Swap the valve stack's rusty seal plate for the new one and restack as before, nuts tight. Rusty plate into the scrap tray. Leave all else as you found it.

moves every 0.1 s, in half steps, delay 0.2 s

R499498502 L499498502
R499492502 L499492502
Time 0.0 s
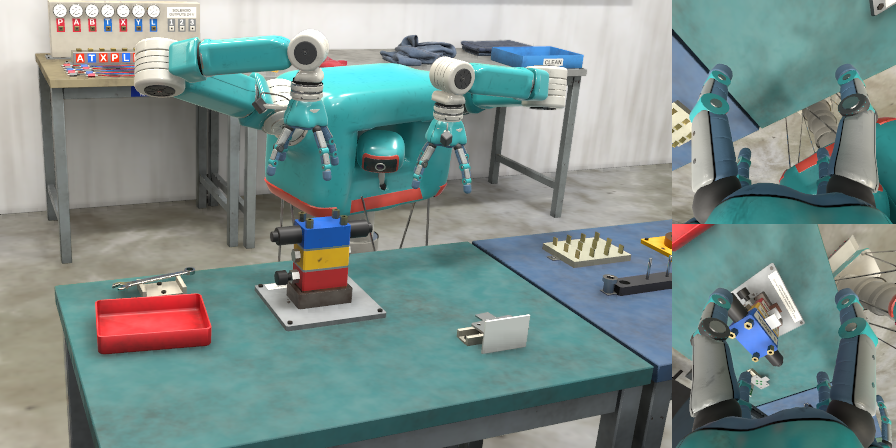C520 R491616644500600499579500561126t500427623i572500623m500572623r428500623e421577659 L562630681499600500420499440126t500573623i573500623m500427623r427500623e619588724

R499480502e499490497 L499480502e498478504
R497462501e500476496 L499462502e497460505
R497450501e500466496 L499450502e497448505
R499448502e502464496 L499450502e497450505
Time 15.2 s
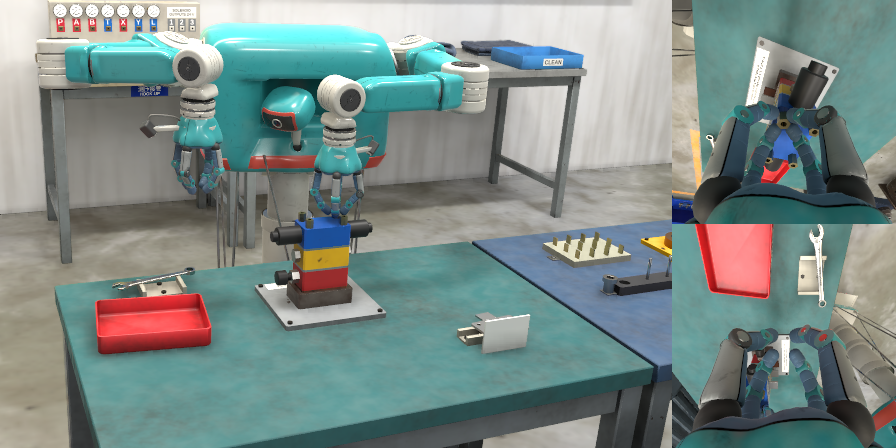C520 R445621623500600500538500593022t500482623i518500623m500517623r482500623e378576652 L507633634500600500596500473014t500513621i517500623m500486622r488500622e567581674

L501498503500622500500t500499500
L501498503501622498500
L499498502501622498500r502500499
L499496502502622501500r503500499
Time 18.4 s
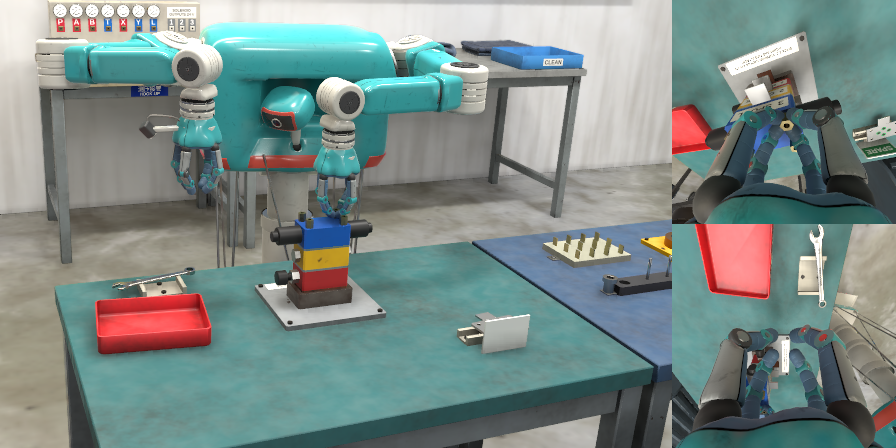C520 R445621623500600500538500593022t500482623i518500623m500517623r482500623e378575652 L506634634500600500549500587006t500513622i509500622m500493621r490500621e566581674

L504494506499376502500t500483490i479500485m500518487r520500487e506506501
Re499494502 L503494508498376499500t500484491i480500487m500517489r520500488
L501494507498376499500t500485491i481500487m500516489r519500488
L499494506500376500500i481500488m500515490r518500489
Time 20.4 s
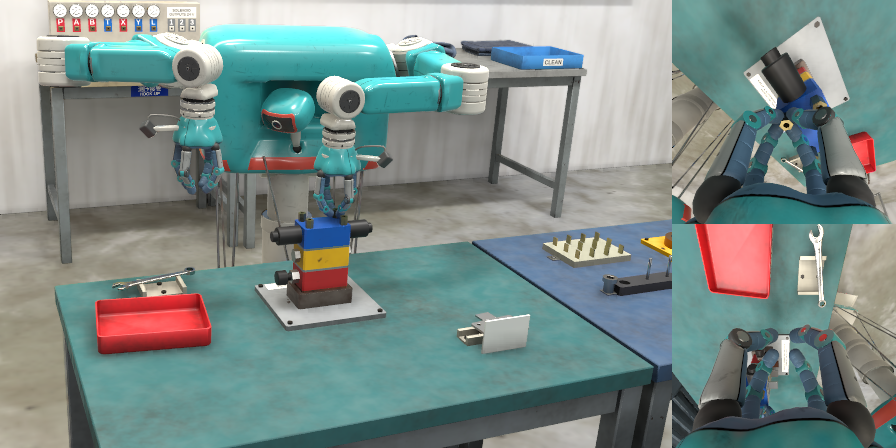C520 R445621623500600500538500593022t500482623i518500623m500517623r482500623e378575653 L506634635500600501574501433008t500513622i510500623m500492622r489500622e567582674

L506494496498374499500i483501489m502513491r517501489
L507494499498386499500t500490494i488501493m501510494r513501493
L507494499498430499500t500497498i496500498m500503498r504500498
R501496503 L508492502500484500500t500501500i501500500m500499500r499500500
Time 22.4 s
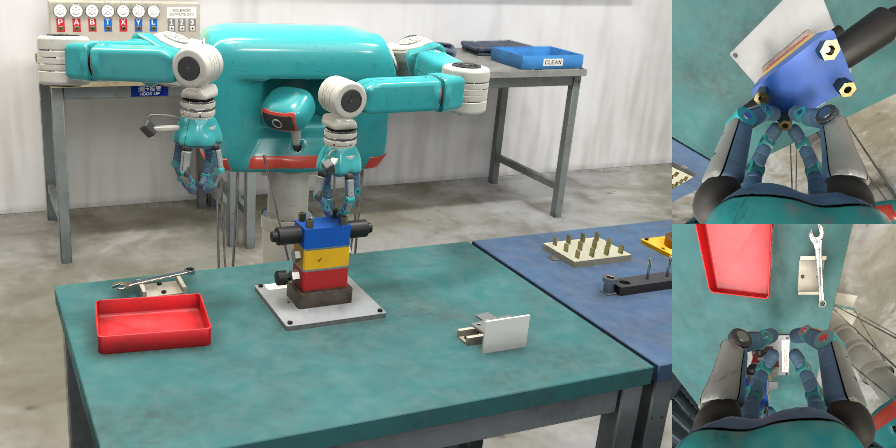C520 R445621623500600500538500593022t500482623i518500623m500517623r482500623e378574653 L507634634500600500405500468015t500516622i514500623m500487623r484500622e567582674

L499498502503622499500t500501501m500496500r499500501
L499496502502622501500m500496501
L499496502502622501500r499500501
L501498503500622500500t500501500r499500500
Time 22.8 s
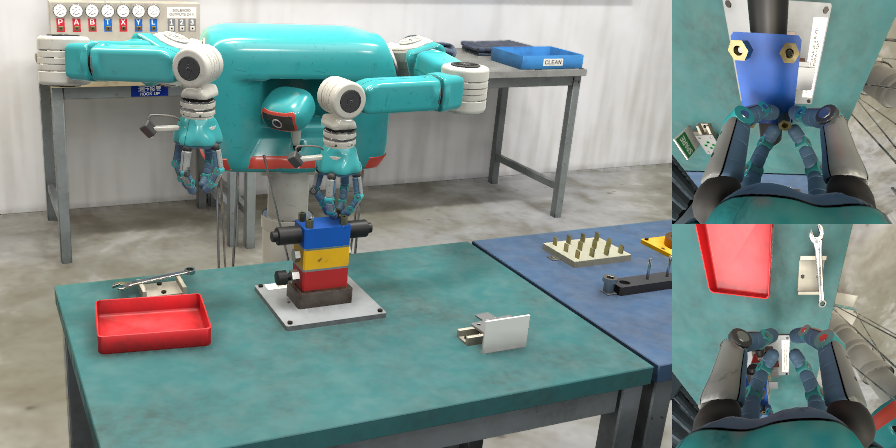C520 R445621623500600500538500593022t500482623i518500623m500517623r482500623e378574653 L507634634500600500416500554019t500517623i517500623m500484623r483500623e567582674

L499498502500622500500m500499500
L499498502500622500500
L500498500503622499500
L500498500503622499500t500496500i496500500m500504500r505500500
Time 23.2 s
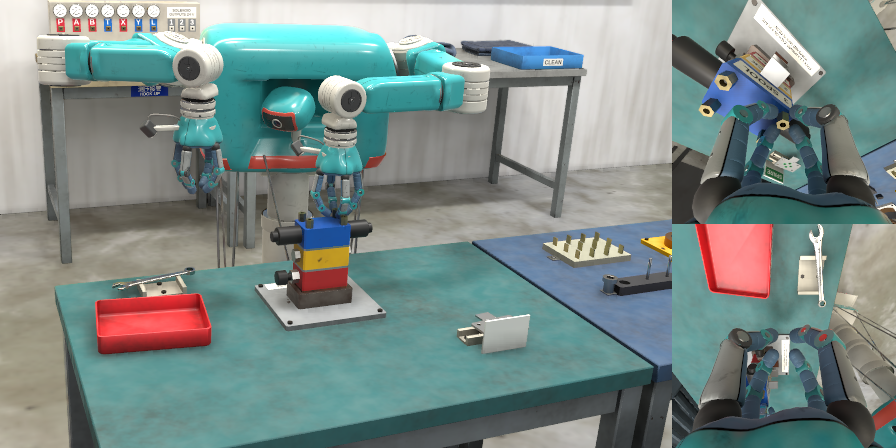C520 R445621623500600500538500593022t500482623i518500623m500517623r482500623e378574653 L507634634500600499490501599021t500518623i518500623m500484623r483500623e567581674

L499498502502622501500
L498498504500612500500t500496500m500505500
L501498503500568500500t500495500i496500500m500505500r505500500
L501496503500524500500i496500500m500501500r505500500
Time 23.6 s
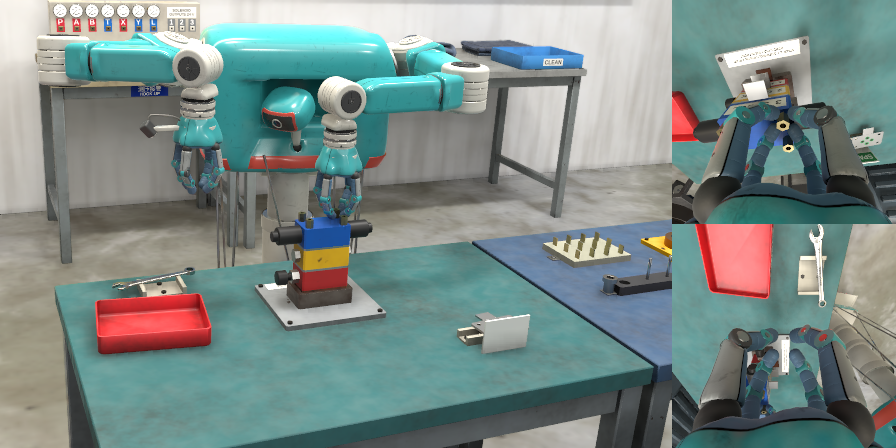C520 R445621623500600500538500593022t500482623i518500623m500517623r482500623e378574653 L507634634500600500569500572014t500514623i515500623m500486623r487500623e567581674

Lt500496500i496500500m500500499r505500500
Lt500501500i501500500m500500499r505500500
L499498502t500496498i494500497m500509496r506500497
Lt500491495i487500493m500517492r513500492
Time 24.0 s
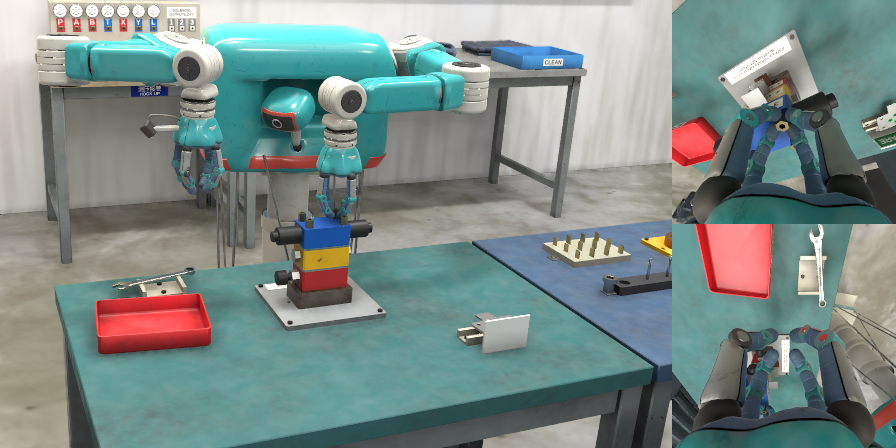C520 R445621623500600500538500593022t500482623i518500623m500517623r482500623e378574653 L507634634500600500577500564013t500512624i513500624m500486624r490500624e567581674

L499498502500470500500t500490495i485500492r514500491
L498496504500420500500t500491495
L498496504498388499500r512500493
L498496504498380499500
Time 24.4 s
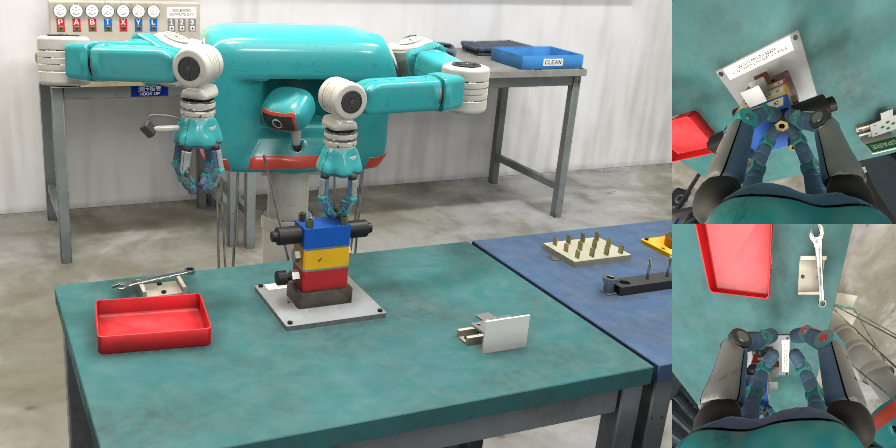C520 R445621623500600500538500593022t500482623i518500623m500517623r482500623e378574653 L507634634500600500557500582009t500510623i513500623m500488623r492500623e567581674

L497496501497378501500t500491495i484500492m500515492r513500492e502508501
L497496501497378501500t500489494i483500490m500517491r514500491
L498496499497378501500t500488493i481500489m500518490r516500490
L498496499498378499500t500487492i480500488m500519488r517500488
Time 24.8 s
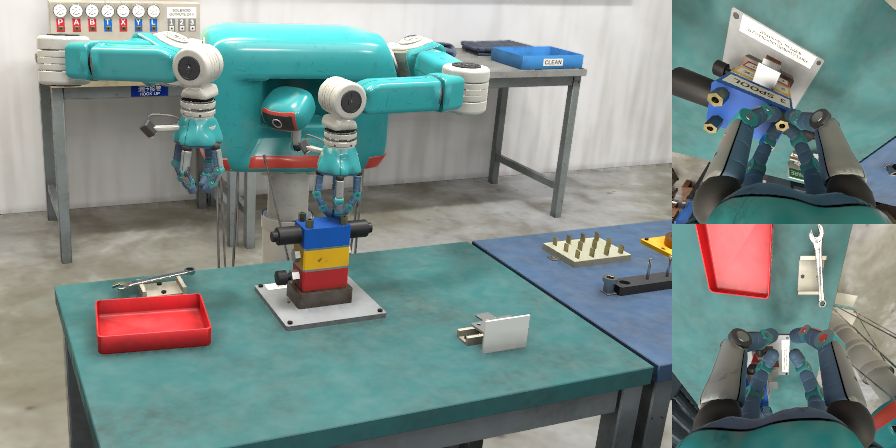C520 R445621623500600500538500593022t500482623i518500623m500517623r482500623e378574653 L507634635500600500472500596008t500511623i513500623m500489623r492500623e567582674

L499496497498378499500r517500489
L499496497497376501500
L500496496497376501500
L502496496498378499500
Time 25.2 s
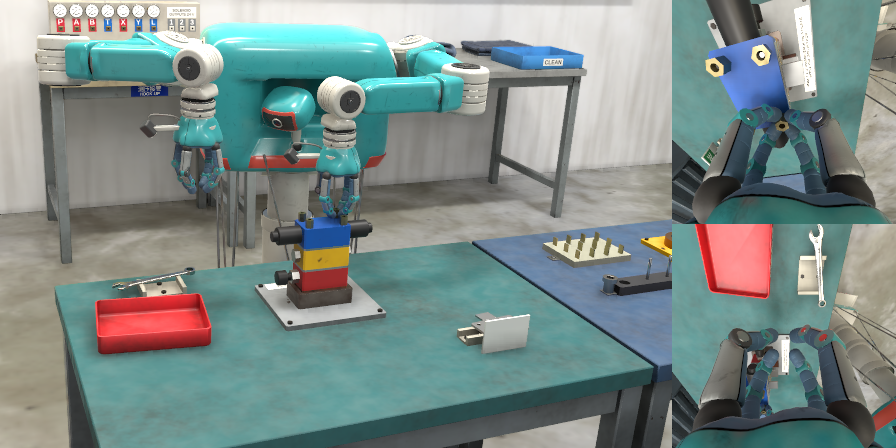C520 R445621623500600500538500593022t500482623i518500623m500517623r482500623e378574653 L507634635500600500408500538008t500510622i513500623m500489623r492500622e567582674

L502496496498378499500
L502496496498376499500i480501488r516501490
L504494497498376499500
L505496498498378499500
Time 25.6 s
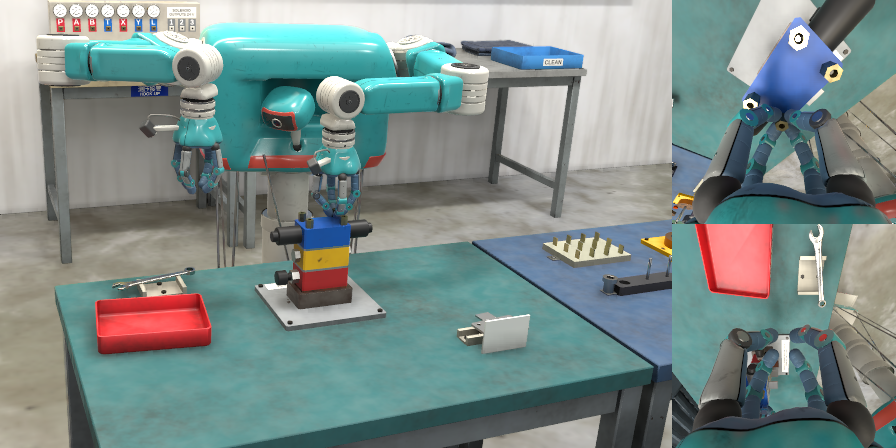C520 R445621623500600500538500593022t500482623i518500623m500517623r482500623e378574653 L506634635500600500413500452008t500510622i513500623m500489623r492500622e566582674

L505496498498378499500
L505496498498376499500
L506496501498376499500i480501488r515501491
L506494501498378499500i480501488r515501491
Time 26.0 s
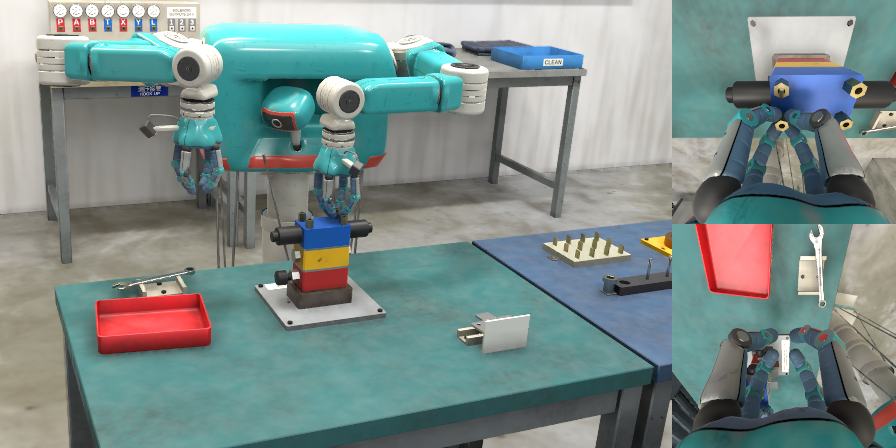C520 R445621623500600500538500593022t500482623i518500623m500517623r482500623e378574653 L506634634500600500483500401008t500510622i513500623m500489623r492500622e566582674

L505496503498378499500i480501488r515501491
L505496503498376499500i480501487m501519488r515501490
L505494504500376500500i480501487m501519488r515501490
L503494504500378500500i480501487m501519488r515502490
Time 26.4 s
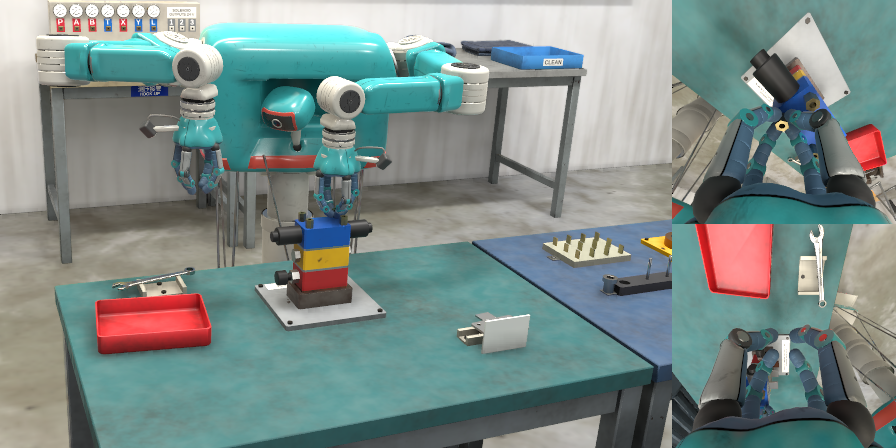C520 R445621623500600500538500593022t500482623i518500623m500517623r482500623e378574653 L506634634500600499567500426008t500510622i513500623m500489623r492500623e567582674

L502496505500378500500i480502488m501519488r515502491e500510500
Re500506500 L500494504500378500500t500488493i481502489m501519489r514502491
L499494506500408500500t500494497i491501495m500509495r507501496
L499492506500458500500t500501500i499500500m500499500r499500500
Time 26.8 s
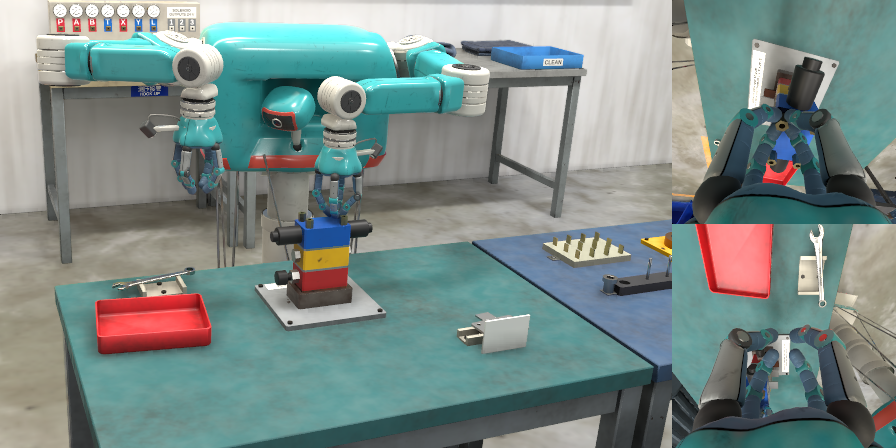C520 R445621623500600500538500593022t500482623i518500623m500517623r482500623e378574653 L507634634500600499600500506008t500510622i513500623m500489623r492500622e567583674

L497492505501522498500t500502500i502500500m500499500r499500500
L498494504501578498500t500502500i503500500m500498500r498500500
L498496504500612500500t500503499i504500499m500497499r497500499
L499498502502622501500t500504499i504500500m500496499r494500499
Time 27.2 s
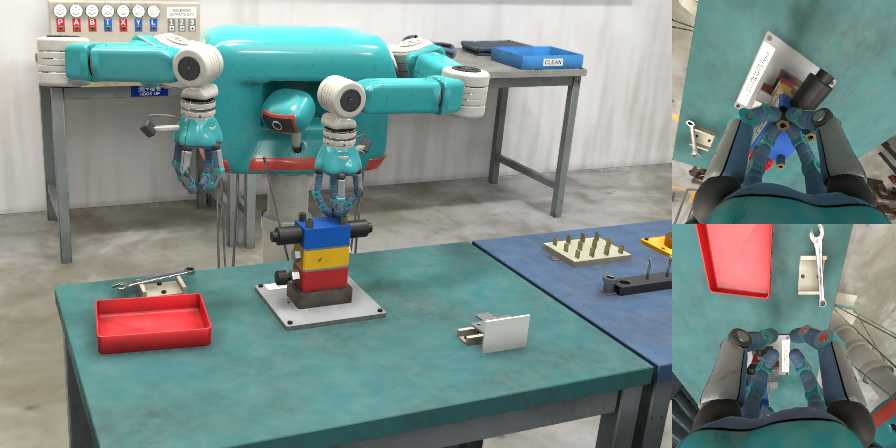C520 R445621623500600500538500593022t500482623i518500623m500517623r482500623e378575653 L507633634500600500600500499013t500513623i514500623m500487623r488500623e566583674

L501498503502622501500t500504500i502500500m500496500r494500499
L501498503500622500500
L501498503500622500500r498500501
L500498500500622500500i501500501
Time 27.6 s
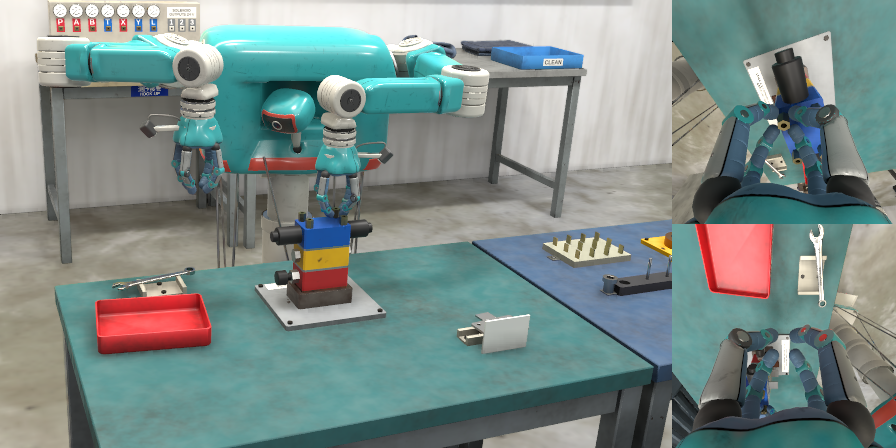C520 R445621623500600500538500593022t500482623i518500623m500517623r482500623e378575652 L507634634500600500561500421021t500517623i517500623m500483623r483500622e567583674

L500496500500622500500
L499498502500622500500
L501498503501622498500
L501498503501622498500
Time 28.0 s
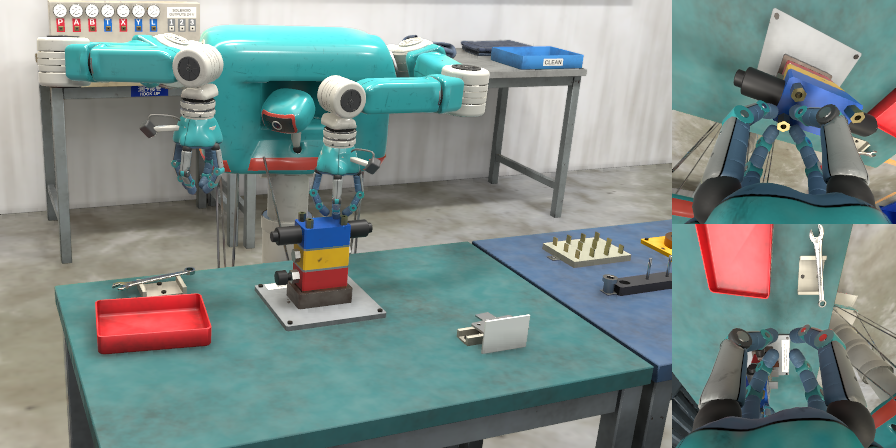C520 R445621623500600500538500593022t500482623i518500623m500517623r482500623e378575652 L507634634500600500477500403021t500517623i518500623m500483623r482500623e567583674

L499496502500622500500
L499498502502622501500
L499498502502622501500
L500498500502622501500
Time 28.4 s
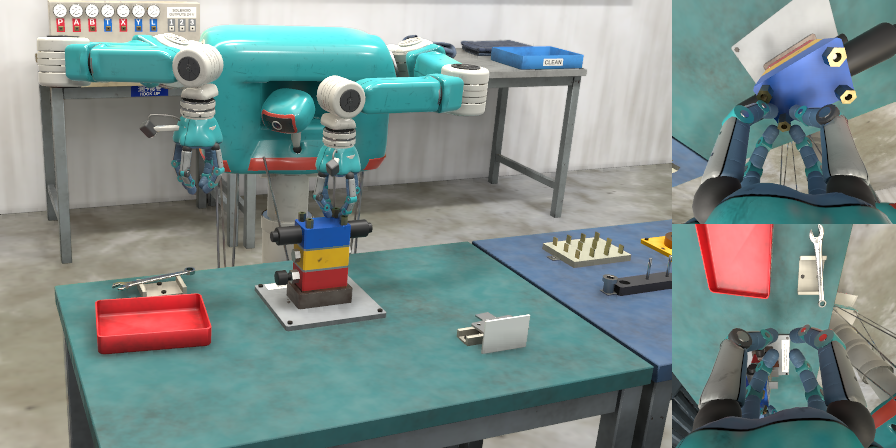C520 R445621623500600500538500593022t500482623i518500623m500517623r482500623e378575652 L507634634500600500409500458021t500517623i516500623m500483623r482500623e567582674

L500498500500622500500
L499498502500622500500
L498498504500622500500
L499498502503622499500
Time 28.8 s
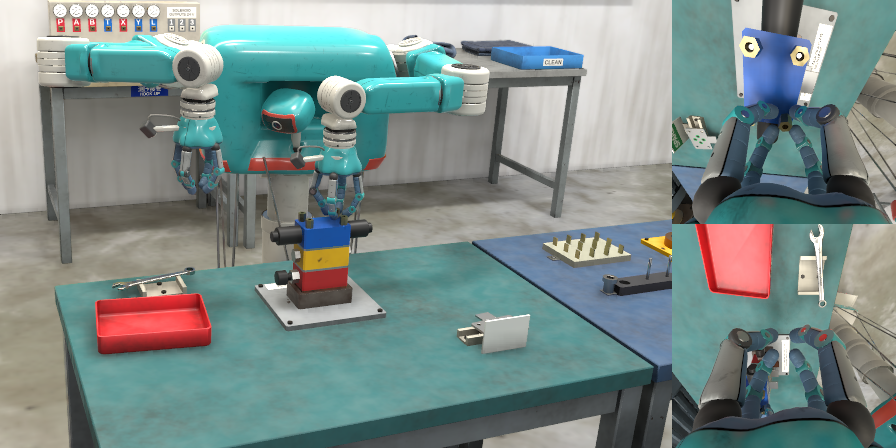C520 R445621623500600500538500593022t500482623i518500623m500517623r482500623e378575652 L507634634500600500410500544021t500517623i518500623m500483623r482500623e567582674

L501498503501622498500
L501498503500622500500
L500500500502622501500
L500498500502624501500i499500500m500499501r501500500
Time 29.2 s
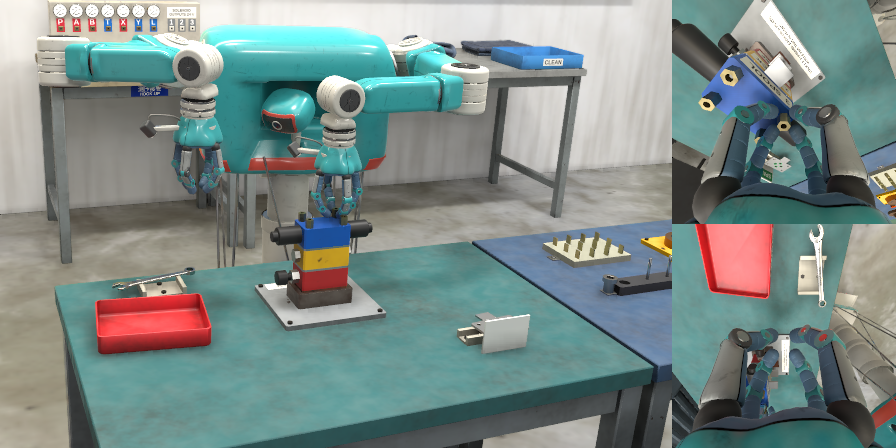C520 R445621623500600500538500593022t500482623i518500623m500517623r482500623e378575652 L507634634500600499478501598020t500517623i518500623m500484623r482500623e567582674

L499498502502624501500t500496501i494500500m500504501r505500500
L498496504500622500500t500496500m500505500
L499498502500590500500t500495500i494500500m500506500r506500500
L499498502500542500500t500494500i494500500m500506500r506500500
